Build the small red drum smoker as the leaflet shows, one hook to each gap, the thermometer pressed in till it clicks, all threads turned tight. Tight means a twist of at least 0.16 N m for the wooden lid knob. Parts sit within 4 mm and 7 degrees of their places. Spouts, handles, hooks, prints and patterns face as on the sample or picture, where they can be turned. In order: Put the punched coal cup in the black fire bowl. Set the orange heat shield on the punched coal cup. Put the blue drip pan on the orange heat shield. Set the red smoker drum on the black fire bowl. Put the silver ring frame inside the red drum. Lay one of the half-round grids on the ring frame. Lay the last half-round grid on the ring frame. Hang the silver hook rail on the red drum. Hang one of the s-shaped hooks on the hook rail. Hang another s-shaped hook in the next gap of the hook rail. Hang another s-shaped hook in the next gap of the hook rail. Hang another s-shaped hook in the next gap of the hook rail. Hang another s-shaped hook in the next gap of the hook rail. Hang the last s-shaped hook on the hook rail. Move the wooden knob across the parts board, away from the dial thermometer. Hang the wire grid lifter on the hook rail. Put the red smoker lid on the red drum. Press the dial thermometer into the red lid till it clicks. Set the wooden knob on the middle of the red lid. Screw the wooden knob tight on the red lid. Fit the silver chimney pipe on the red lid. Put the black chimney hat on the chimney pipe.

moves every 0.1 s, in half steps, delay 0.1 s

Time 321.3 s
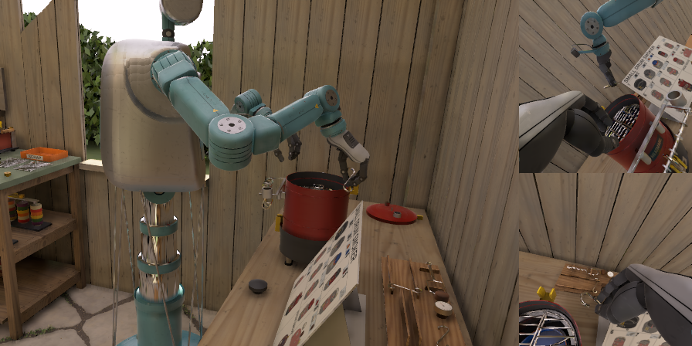C517 R566578510504592538578521442002t515539624i521556625m505557625e489548462 L529577559528594480425535557021t515471625i521436625m504435625e473576641

B513545439
B511540445
B509535452
B508530459
B506524467
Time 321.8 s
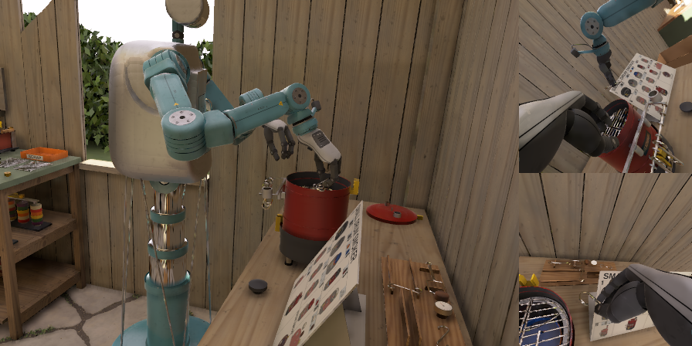C517 R550578505512592537563521426002t516539624i521556625m505556624e464548476 L525577561523594474440535572021t515471625i521436625m504435625e488576654

B505518476
B503512484
B501506492
hold
hold
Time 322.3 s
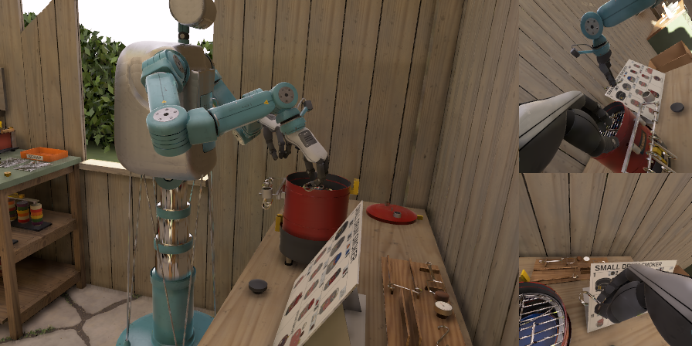C517 R544578505515592535557521420002t516539624i521556625m505556624e456548482 L523577562521594472446535577021t515471625i521436625m504435625e495576658

hold
Rt500503499m499500500
hold
hold
R500500498508498499500
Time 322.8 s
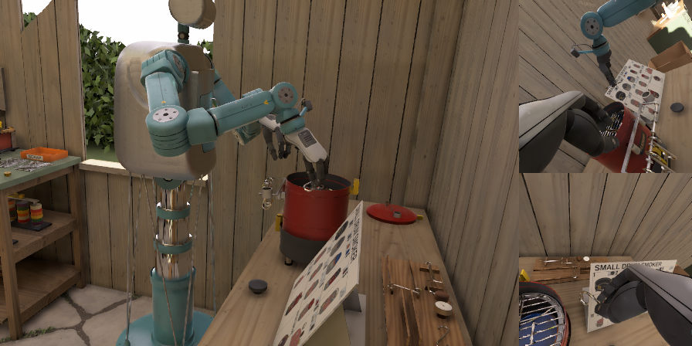C517 R544578504515592535557521420002t515539624i521556625m504557624e456548482 L523577562521594472446535577021t515471625i521436625m504435625e495576658

R500502498518498501500
R498506498526498500500
R494512498534496499500
R486518497538496497500
R476524496538498493500
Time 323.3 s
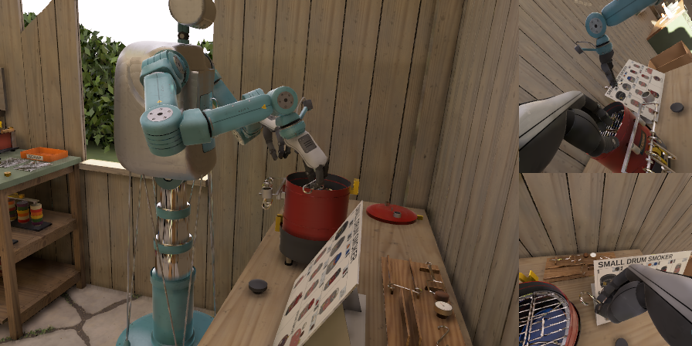C517 R543579505514584552559535427002t515540624i521556625m504557625e452548481 L523577562521594472446535577021t515471625i521436625m504435625e495576658

R464532497537500491500
R456540500537500489500t499502499m501500500e426508498
R446550502535502485500e415540517
R436560501533502481500e407566538
R426572502530504477500e400576556
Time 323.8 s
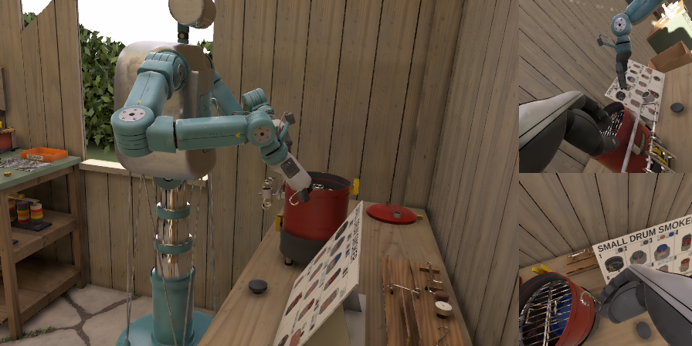C517 R534587506521561577563551442002t515540624i521556625m504557625e435551481 L523577562521594472446535577021t515471625i521436625m504435625e495576658

R422578504528504474500
R422584508524504470500
R425588512521502468500
R431588514517502468500
R441582515513500469500
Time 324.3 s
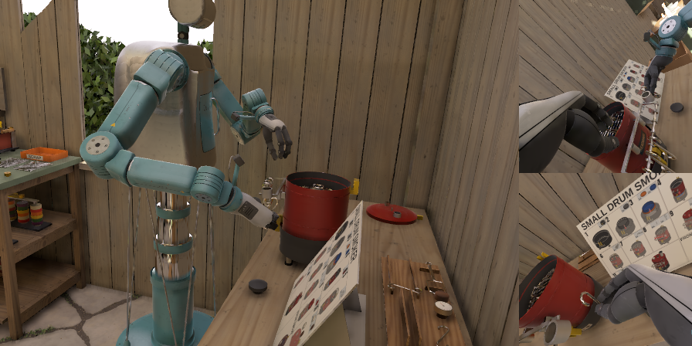C517 R515606508535533588574547452002t514540624i521556625m505557625e411571501 L523577562521594472446535577021t515471625i521436625m504435625e495576658

R457562514508500475500
R473542512505500484500
R486522505501498492500
hold
R500500500
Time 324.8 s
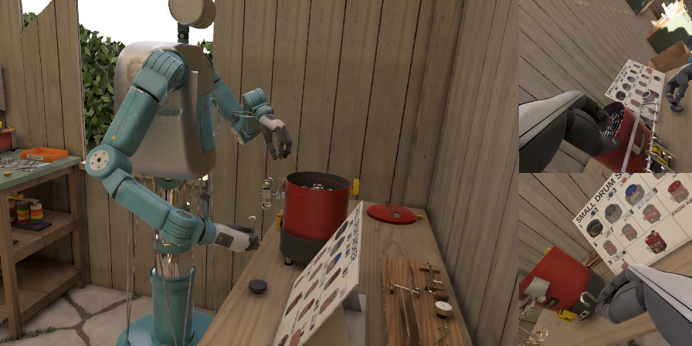C517 R505620510541519589582535455002t514540624i521556625m505557625e408581517 L523577562521594472446535577021t515471625i521436625m504435625e495576658

hold
hold
hold
hold
R501496518502504502500
R503494540504506506500
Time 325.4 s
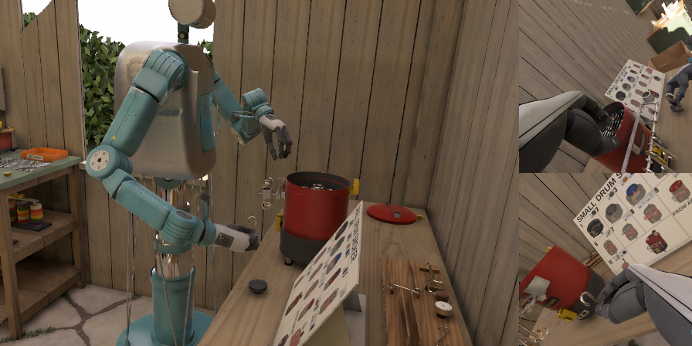C517 R505620510540519590582535456002t514540624i521556625m505557625e409581517 L523577562521594472446535577021t515471625i521436625m504435625e495576658

R505490564507510509500
R509486580509512511500
R509484590509512511500
R510484592511512511500
R511484585511512511500t501502500i500498499
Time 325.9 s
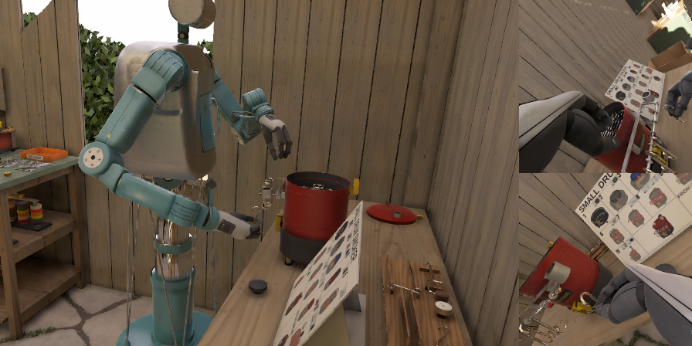C517 R506617527546517587575545451002t514540624i521556625m505557625e401580523 L523577562521594472446535577021t515471625i521436625m504435625e495576658

R514486575509510507500
R517490555508506503500
R519494537506504500500
R526496520508502495500
R531494511509500491500
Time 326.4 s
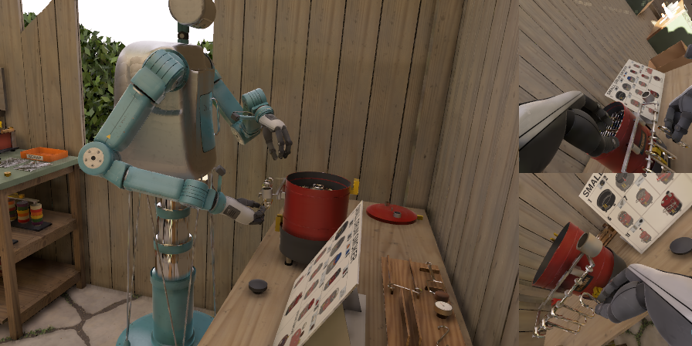C517 R511614544552513584568552449002t515539624i521556625m505557625e398581529 L523577562521594472446535577021t515471625i521436625m504435625e495576658

R529488506509502491500
R522482504507504493500
R512478505510510495500
R504478506512516497500
R500480504512518499500e482496520
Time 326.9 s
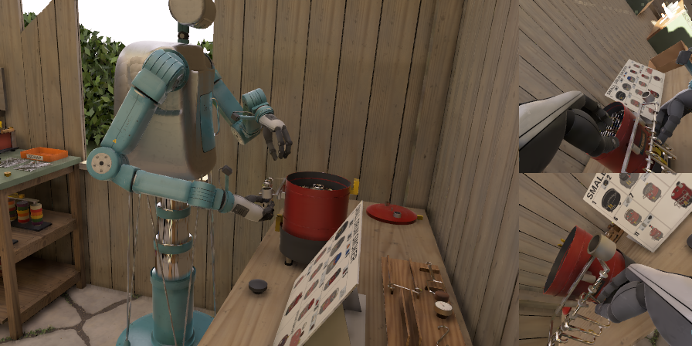C517 R517610546556503583570552451002t515539624i521556625m505557625e402584532 L523577562521594472446535577021t515471625i521436625m504435625e495576658

R498480502510518497500e482492505
R496480500503512492500e484492501
R494482500497506488500e488492501
R492486501493502489500
R488490501491498491500
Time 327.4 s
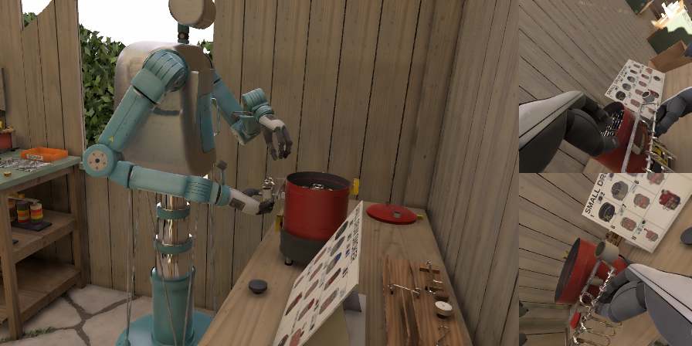C517 R517605547566495575566551445002t515539624i521556625m505557625e398582535 L523577562521594472446535577021t515471625i521436625m504435625e495576658

R486496501489488493500
R488500501488480497500
R492506499486478501500
R496512498486480503500
R498514498486484503500
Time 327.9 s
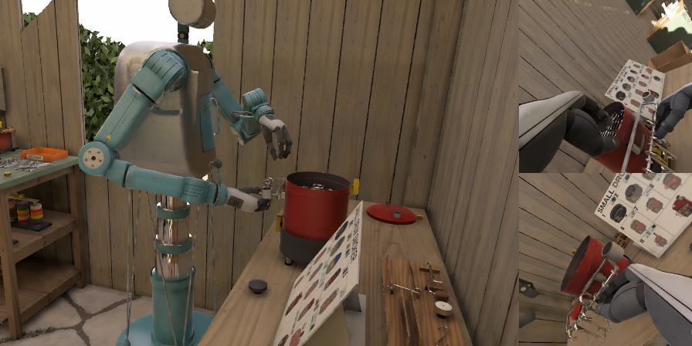C517 R513604547557500582575542449002t515539624i521556625m505557625e397580529 L523577562521594472446535577021t515471625i521436625m504435625e495576658

R500514498486486503500
R500512498488490501500
R502508498492496499500
R500504500
R500502500
